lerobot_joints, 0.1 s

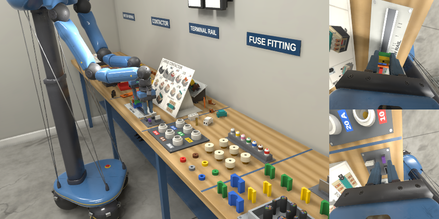R joints 18 20 77 0 -97 -136, 535 -364 946, 0 1 -100, -88 -47 -1, 21. L joints -43 24 71 0 -94 162, 448 -127 947, 0 0 -100, -88 -48 0, 31. Torso joints 833. Base. Camera 771 -1988 1623, -8 92 -38, 100 5 -8
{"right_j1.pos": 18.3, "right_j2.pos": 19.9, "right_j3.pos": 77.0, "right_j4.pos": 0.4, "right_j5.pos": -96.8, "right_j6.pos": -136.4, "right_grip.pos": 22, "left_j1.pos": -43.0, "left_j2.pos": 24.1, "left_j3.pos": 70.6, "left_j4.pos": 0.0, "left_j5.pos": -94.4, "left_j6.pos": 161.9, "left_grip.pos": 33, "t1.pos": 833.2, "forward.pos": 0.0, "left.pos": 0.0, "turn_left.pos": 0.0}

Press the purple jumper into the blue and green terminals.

{"right_j1.pos": 18.0, "right_j2.pos": 20.1, "right_j3.pos": 73.3, "right_j4.pos": -0.1, "right_j5.pos": -93.1, "right_j6.pos": -136.6, "right_grip.pos": 22, "left_j1.pos": -43.1, "left_j2.pos": 23.8, "left_j3.pos": 68.3, "left_j4.pos": -0.3, "left_j5.pos": -92.3, "left_j6.pos": 161.5, "left_grip.pos": 1, "t1.pos": 833.2, "forward.pos": 0.2, "left.pos": -0.1, "turn_left.pos": 0.0}
